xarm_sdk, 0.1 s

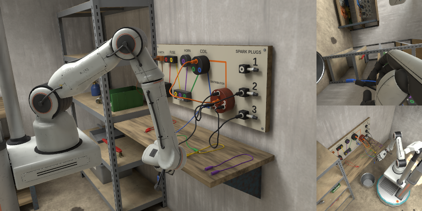R 469 -54 719, 59 41 -69, -36 90 23, 19, tips 24 38 154, 24 96 156, 9 62 105, -14 57 94, -30 55 85. Base. Camera -118 -1049 1315, 49 83 -26, 85 -52 -7
arm.set_servo_cartesian([468.6, -54.1, 718.7, 161.5, 43.3, -171.3])
arm.set_gripper_position(122)
arm.move_thumb(23.8, 37.9, 154.2)
arm.move_index(24.0, 95.6, 156.0)
arm.move_middle(8.6, 61.7, 105.2)
arm.move_ring(-14.4, 57.0, 93.9)
arm.move_little(-30.2, 55.3, 84.8)
base.move(0.0, 0.0, 0.0)

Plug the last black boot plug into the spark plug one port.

arm.set_servo_cartesian([467.4, -45.8, 707.7, 161.0, 43.5, -172.1])
arm.set_gripper_position(123)
arm.move_thumb(23.6, 37.4, 154.2)
arm.move_index(23.6, 95.7, 155.9)
arm.move_middle(8.6, 61.9, 105.5)
arm.move_ring(-14.1, 56.6, 92.9)
arm.move_little(-30.1, 55.5, 84.6)
